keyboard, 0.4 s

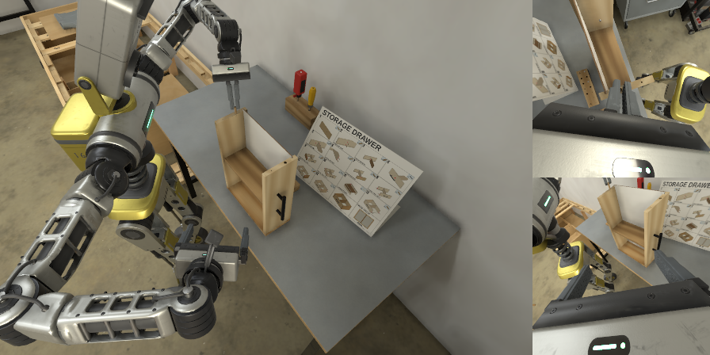R -106 589 290, 3 48 87, 100 3 -5, 110. L -98 605 731, 8 83 -56, -99 2 -11, 6. Base. Camera 1001, 0 80 60, 100 0 0

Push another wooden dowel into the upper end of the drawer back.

L> f18 x6
